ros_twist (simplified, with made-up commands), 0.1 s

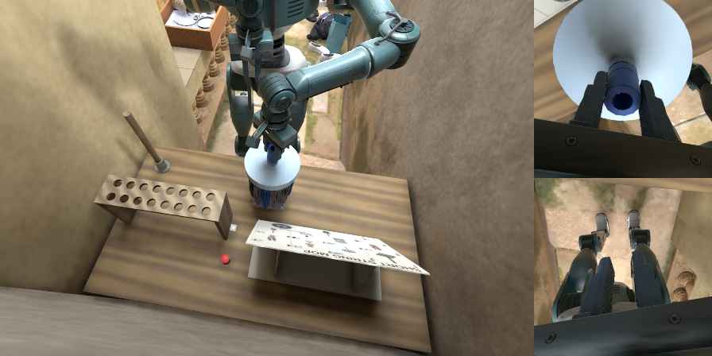R 277 -62 355, -1 0 -100, 14 -99 0, 20. L 490 -6 279, -1 0 -100, -78 -63 1, 32. Base. Camera 885 -40 841, -48 3 -87, 2 100 2

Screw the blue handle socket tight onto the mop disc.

right_twist: {linear: {x: 0.000, y: 0.000, z: 0.000}, angular: {x: 0.00, y: 0.00, z: 0.00}}
right_gripper: {position: 0.020}
left_twist: {linear: {x: 0.000, y: 0.000, z: 0.000}, angular: {x: 0.00, y: 0.00, z: 0.00}}
left_gripper: {position: 0.000}
cmd_vel: {linear: {x: 0.000, y: 0.000}, angular: {z: 0.00}}
